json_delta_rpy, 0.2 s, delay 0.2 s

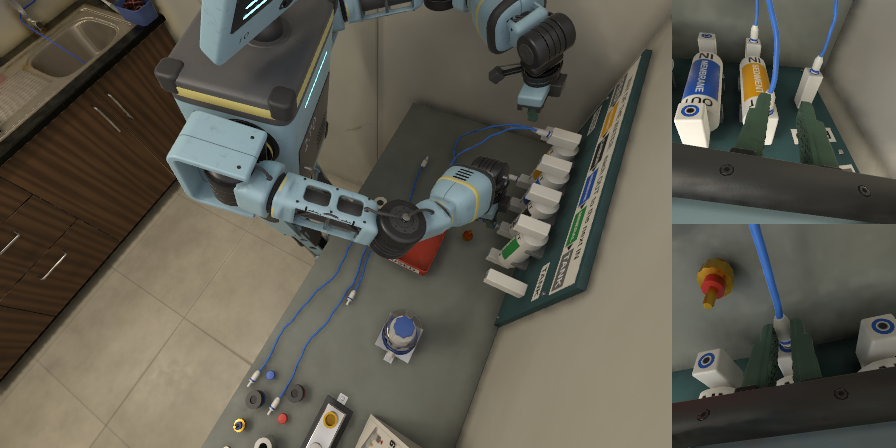R 590 -51 66, 32 -10 -94, 28 96 -1, 13. L 606 129 315, 31 18 -93, 27 93 26, 25. Base. Camera 355 -533 935, -21 40 -89, 96 25 -12

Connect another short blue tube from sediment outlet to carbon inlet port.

{"right": {"position": {"x": 8.9, "y": -4.7, "z": 0.6}, "grip": 0.00}}
